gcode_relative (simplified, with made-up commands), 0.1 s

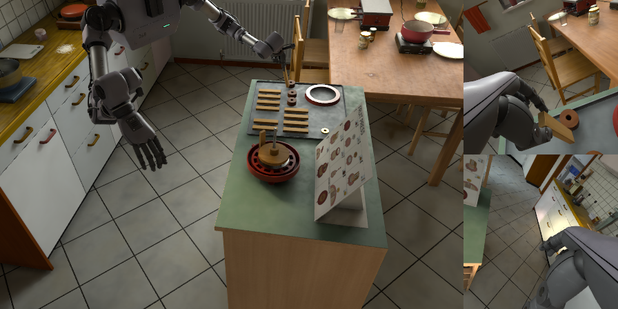R 592 -425 1182, 0 0 -100, 100 0 0, 96, tips 15 -12 123, 26 105 124, 5 106 125, -16 106 122, -40 102 103. L 313 596 939, 20 13 -97, 67 -74 4, 10, tips 14 -29 125, 22 -65 126, 5 -44 69, -11 -41 61, -27 -38 56. Base. Camera 1364 -830 1929, -53 51 -67, 71 70 -3

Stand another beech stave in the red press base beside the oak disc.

T2 G91 G1 X16.3 Y-14.0 Z7.6 A-0.3 B0.3 C-6.0 S0.0
T2 M100 (thumb) 0.5 -1.5 -0.1
T2 M100 (index) 0.0 1.2 -0.8
T2 M100 (middle) 0.0 -0.1 -1.5
T2 M100 (little) -0.1 0.0 -0.9
